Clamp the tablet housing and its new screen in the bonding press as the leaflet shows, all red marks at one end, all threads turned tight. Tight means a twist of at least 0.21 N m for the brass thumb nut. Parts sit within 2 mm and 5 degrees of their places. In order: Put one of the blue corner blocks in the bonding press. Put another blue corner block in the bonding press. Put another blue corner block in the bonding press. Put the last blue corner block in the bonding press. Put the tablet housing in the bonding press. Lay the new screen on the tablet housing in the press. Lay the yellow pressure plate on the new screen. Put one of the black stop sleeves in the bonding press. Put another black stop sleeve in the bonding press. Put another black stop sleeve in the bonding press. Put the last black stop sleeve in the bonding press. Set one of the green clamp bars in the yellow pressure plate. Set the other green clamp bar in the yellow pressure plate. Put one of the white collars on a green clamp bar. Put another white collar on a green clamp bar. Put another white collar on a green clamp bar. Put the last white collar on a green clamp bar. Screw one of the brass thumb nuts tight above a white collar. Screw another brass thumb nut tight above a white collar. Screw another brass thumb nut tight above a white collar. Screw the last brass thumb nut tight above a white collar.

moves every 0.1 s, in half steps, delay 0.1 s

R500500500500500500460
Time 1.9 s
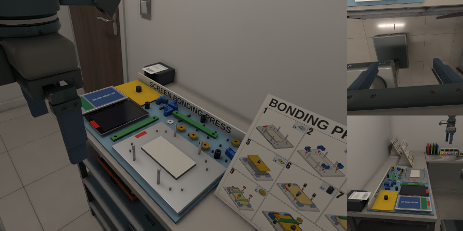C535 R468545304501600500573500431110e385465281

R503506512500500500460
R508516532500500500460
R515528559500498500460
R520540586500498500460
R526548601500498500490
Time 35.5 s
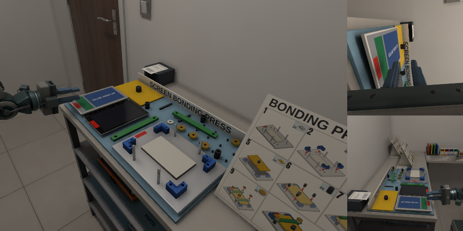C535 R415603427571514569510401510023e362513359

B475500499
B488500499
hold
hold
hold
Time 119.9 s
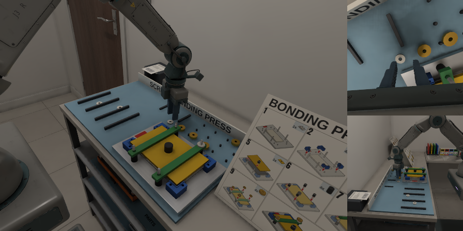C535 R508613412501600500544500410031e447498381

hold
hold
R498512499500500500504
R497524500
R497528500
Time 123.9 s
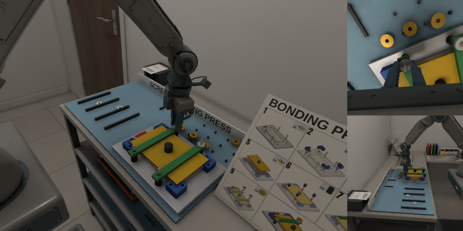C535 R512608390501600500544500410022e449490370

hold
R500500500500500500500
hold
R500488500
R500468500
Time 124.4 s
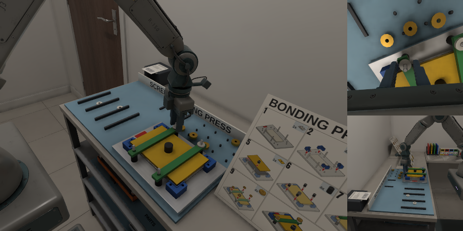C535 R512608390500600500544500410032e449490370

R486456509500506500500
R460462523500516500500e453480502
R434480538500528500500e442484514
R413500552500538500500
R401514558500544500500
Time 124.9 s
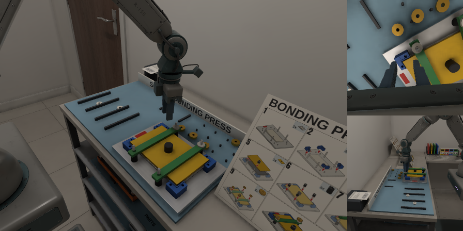C535 R501600397501600500530500405032e440485370

R396522561500546500500
R396522561500546500500
R396522561500544500500
R397522560500544500500
R397524560500546500500e423520532
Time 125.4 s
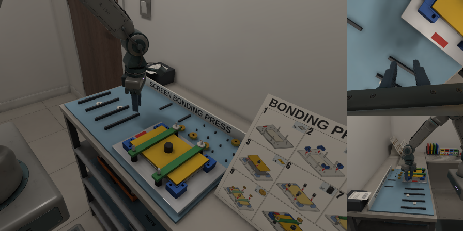C535 R473605414501600500488500401032e422485378

R397522563500546500500
R397522563500546500500
R398522561500544500500
R400522559500544500500
R413520552502538501500
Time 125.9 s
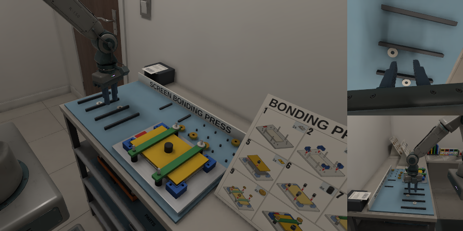C535 R445612431501600499448500415032e401492386

R434514538502530501500
R460508523500518500500
hold
R498500503
R501500498502500501500
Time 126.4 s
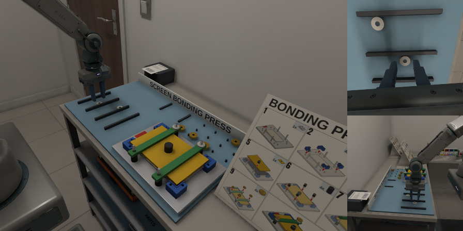C535 R432615438501600499433500426032e389497388

hold
hold
R500512503500500500504
R498524503501502498500
R499528502
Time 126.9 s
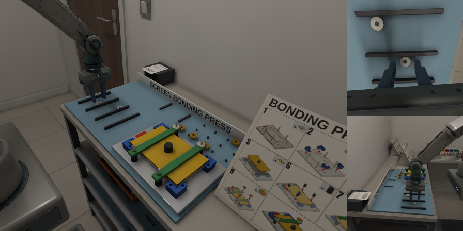C535 R432616439500600500432500426036e390498389

R498524499e496518512
R501514498
hold
hold
R500500500500500500465
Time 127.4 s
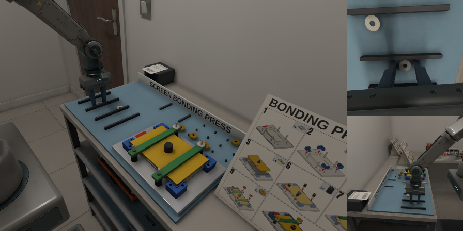C535 R432621439501600500432501427036e389501391

hold
hold
hold
R500496500
R502478497
R507460490
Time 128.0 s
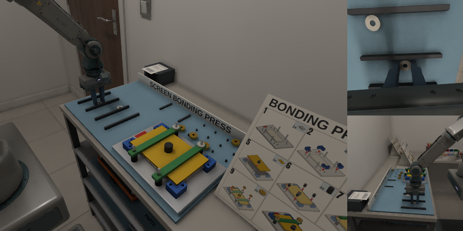C535 R432620439501600500432501427022e389501391

R522452464
R540456437
R553466417499500502500
R561476406
R562480402
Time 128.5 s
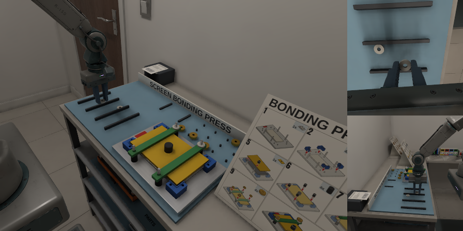C535 R441609424501600500432501427022e394490382

R562478402
R564478403e540466460
R564478403e539470462
R562478402e541472459
R562480402e543474457
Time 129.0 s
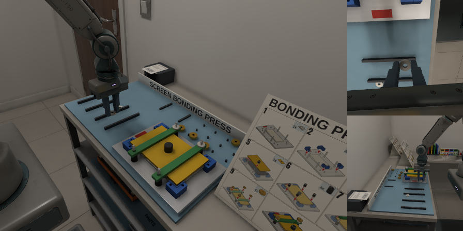C535 R459603397501600500432501427022e406479370

R564480403500498500500e543478460
R564478403
R562478404
R559480409
R546486429
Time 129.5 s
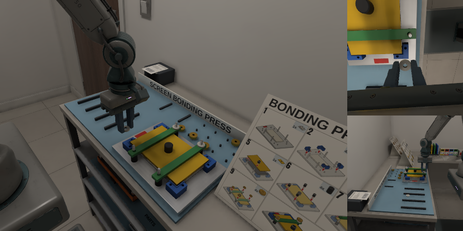C535 R476597370501600501433501426022e418473358

R530490450
R517494475
hold
hold
hold
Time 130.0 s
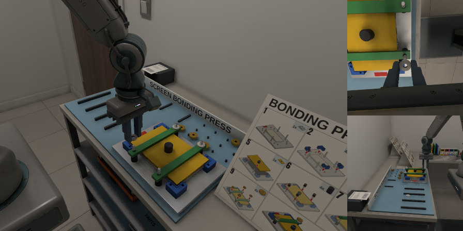C535 R481595360501600500433500426022e422471354

R500500500
hold
R500508500
R501524498
R501532498
R501530498
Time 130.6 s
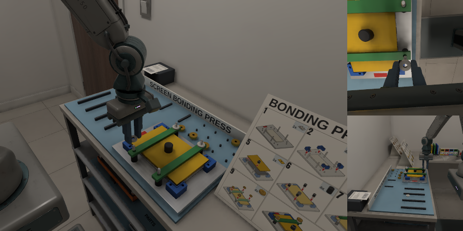C535 R481598360501600500433501426022e424472355

R500526500
R500526500
R500526500
R500524500
R500516500
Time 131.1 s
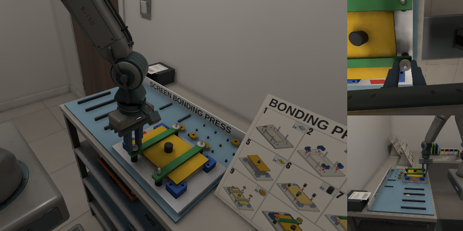C535 R482606360501600500433500426022e429476360

R500508500
hold
hold
R500500500500502500510
R500500500500502500509
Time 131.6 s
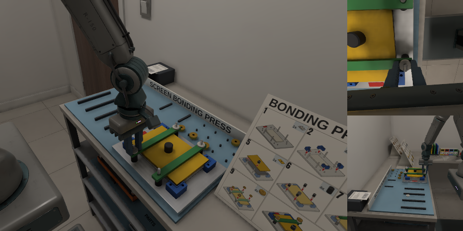C535 R482608360501600500433501426022e431477361

hold
hold
R500488500
R499468502
R494460518
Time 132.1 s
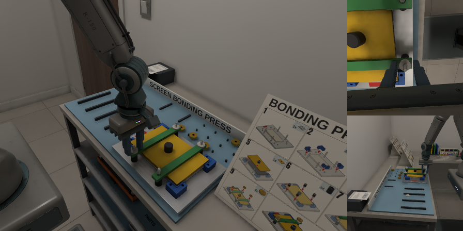C535 R482607360501600500432501427031e430476361

R485466544
R473486572
R464508593
R461520604e464528558
R461524608e463532562
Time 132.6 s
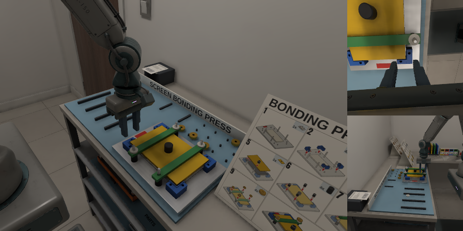C535 R476601375501600500432501427031e420475362

R459526610500500500500e467534557
R461526608
R461524608
R458524609
R459524607
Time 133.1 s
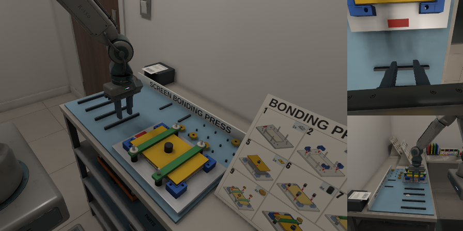C535 R466608405501600500432500427031e411485379

R462524607
R466520592
R475516566
R485510539
R495504516
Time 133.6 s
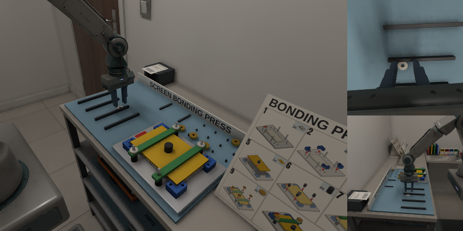C535 R456614431500600500432500427031e404496390

hold
hold
hold
hold
R499512502500502500504
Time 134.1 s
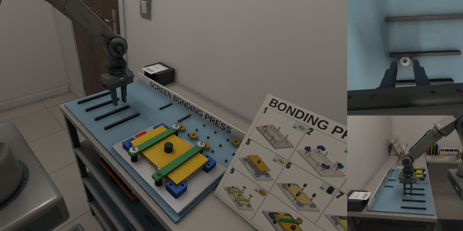C535 R455614433500600500432500427031e404497391

R498524503
R500528503e495520516
R500524500e498518513
R498516499e501508506
hold
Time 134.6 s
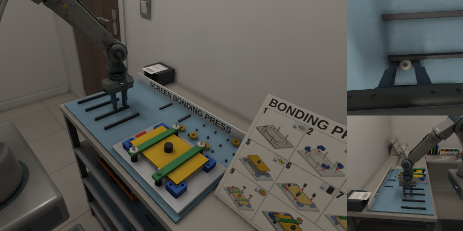C535 R455620433500600500431500427035e403501394

hold
hold
hold
R500500500500500500465
hold
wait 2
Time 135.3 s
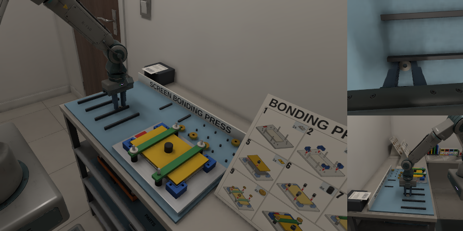C535 R455621433500600500431500427023e404501394

R501494498
R502474497
R507454488
R522450454
R540456420
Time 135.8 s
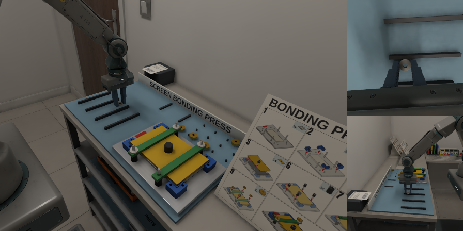C535 R456614431501600500431501427023e403498391

R552466399
R556474390
R557478385
R557478385
R559478386e538470456
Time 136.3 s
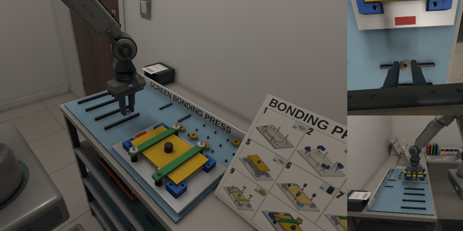C535 R470606402501600501431501427023e413485378

R557478388e540474457
R557478388e541474456
R559478386e542478454
R559480386e543484457
R556482387e545488461
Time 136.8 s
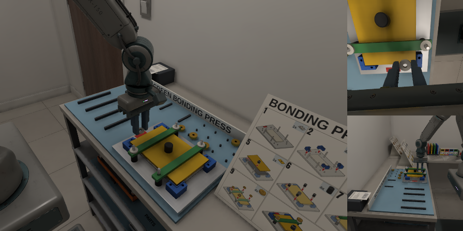C535 R486600371501600500431501427023e424477365

R557482388e548492463
R557484392500500500500e547496468
R545488414
R529492439
R514494468
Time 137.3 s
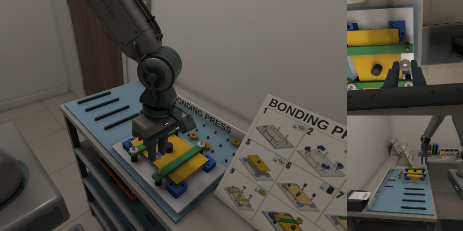C535 R500596343500600501431501427023e437475355

hold
R502500501
hold
hold
hold
R500516500
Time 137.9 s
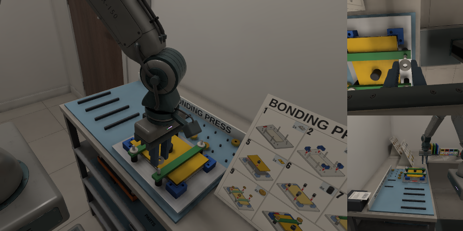C535 R501595341501600500431500427023e438475354

R500532500
R501534498500498500500
R500526500
R498524499
R498526499
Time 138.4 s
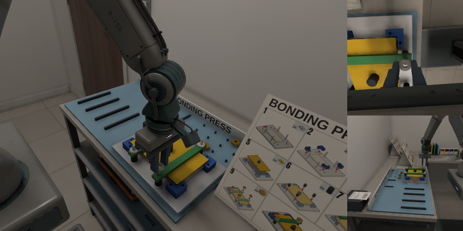C535 R501602341501600500432500427023e443478356

R500526500
R500522500
R500512500
R500504500
hold
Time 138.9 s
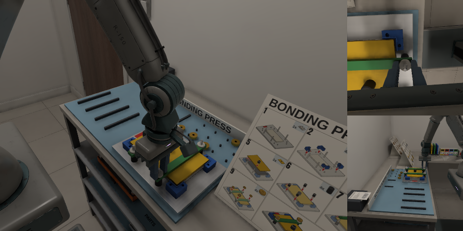C535 R501608341501600500432500427023e447480357

hold
R500500500500500500510
R500500500500500500508
hold
hold
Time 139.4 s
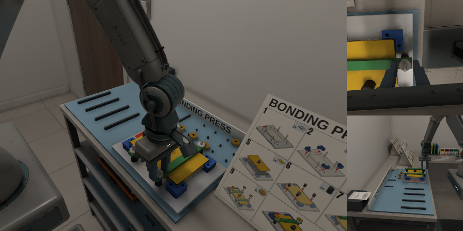C535 R501608341501600500432500427031e447481357

R502496501
R501476506500494500500
R504458515500484500500
R510462540500454500500
R519476567500424500500
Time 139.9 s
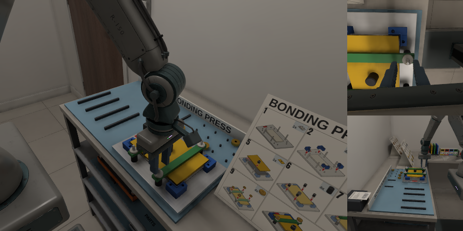C535 R501602343501600500440501420031e444478356

R524490584500408500500
R524496588500402500500e508512516
R524500588500400500500
R524500588500400500500
R525498587500402500500
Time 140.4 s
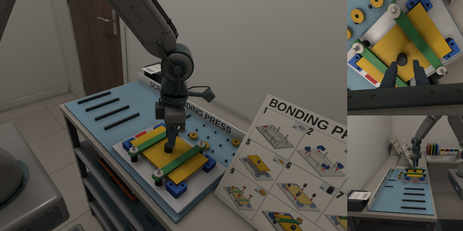C535 R508600366500600500524500403031e444480358

R524498588502402501500
R524500588502400501500
R523500585500402500500
R521500579501412498500
R518504569500424500500
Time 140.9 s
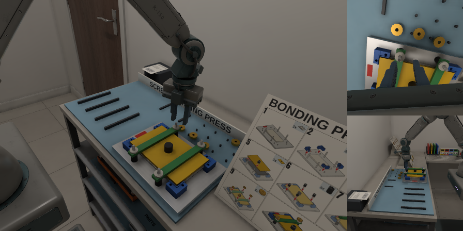C535 R514599390500600500592500462031e451485362

R515526556502436501500e526532525
R512548547502448501500e529538527
R507558533501464498500
R505552516501480498500
R502530507
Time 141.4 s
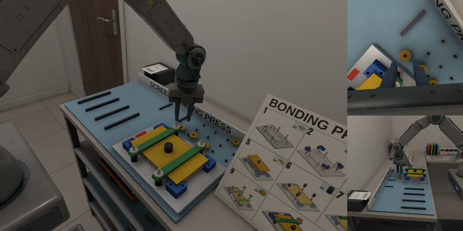C535 R518610403500600500599500510031e458494368

R502510501500498500500
hold
hold
R499514502501506498509
R496530502501510498500
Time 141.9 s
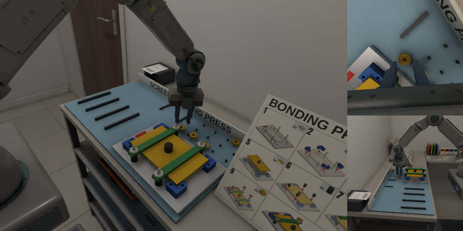C535 R518612403500600500599500512031e460496369

R497536500
R500532500
R500518500
hold
hold
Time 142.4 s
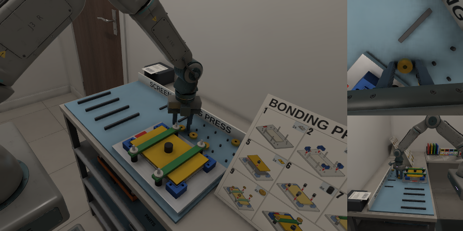C535 R517620404501600500600499508040e462500371

hold
R500500500500500500495
hold
R500500500500500500495
hold
R500500500500500500495
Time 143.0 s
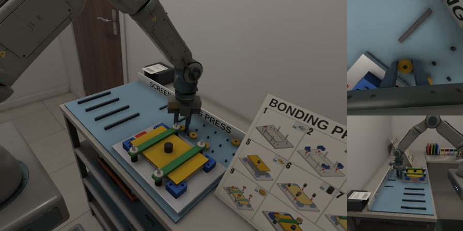C535 R517620404501600500600499508030e462500371

hold
R500488500
R500466500500500500505
R500442497
R496424495500496500500
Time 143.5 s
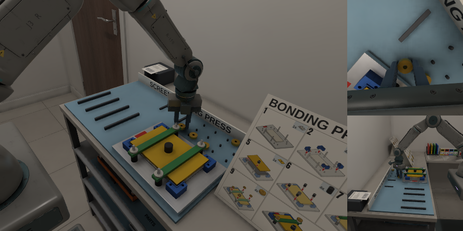C535 R518616404501600500600499508029e461498370

R486422482500480500500
R471432463499454502500
R454452445499432502500
R444474432500416500500
R438486426500408500500
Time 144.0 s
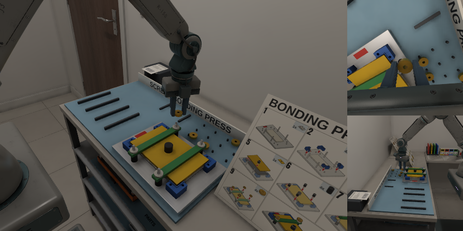C535 R511599396501600500592499538029e454484358

R438490423499406502500e467458437
R438490423499406502500
R437492424499404502500
R438490423499404502500
R440490424499406502500
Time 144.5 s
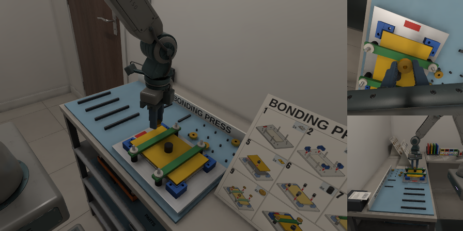C535 R494596376501600500528500596029e444473340

R447492437502420501500
R461494453502440501500
R476496472499462502500
R490498490
R498500499
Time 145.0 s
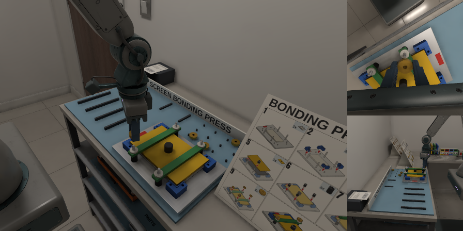C535 R482594361500600500464500593029e434467329

hold
hold
R500518500501500498500
R498534499
R500536500
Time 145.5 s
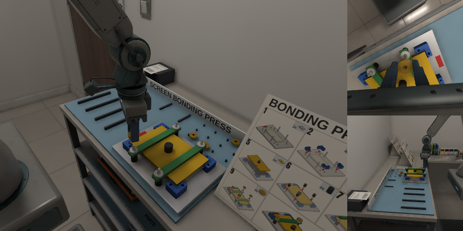C535 R481595360500600500463500593029e435468330

R499528502
R497520500
R500514500
R500516500e522508497
R500520500500508500500e526508495
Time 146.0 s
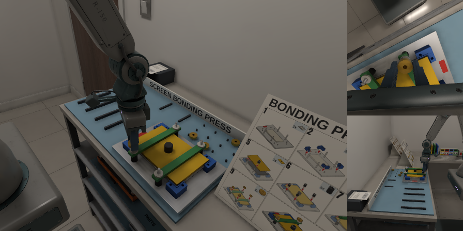C535 R481602360501600500463500593029e441470332

R500512500502550501500
R500504500502594501500
R499502502500614500500
R499502502500620500500
R499502502500620500500
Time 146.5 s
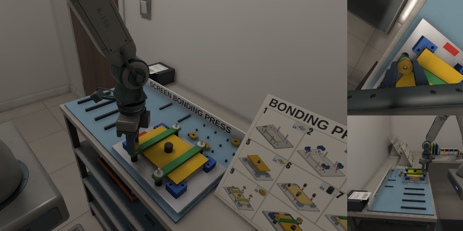C535 R481605361501600501520499598029e443471334

R499502502499620502500
R500502503500620503500
R500502503502620501500
R502502501500620500500
R502502501500620500500
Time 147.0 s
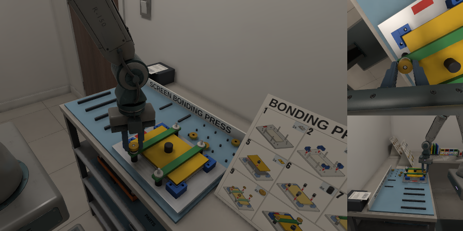C535 R481605361501600501597499524029e440471340

R502502501500620500500e484504531
R502502501502620501500
R502502501502622501500
R502502501500622503500
R502502501499620502500
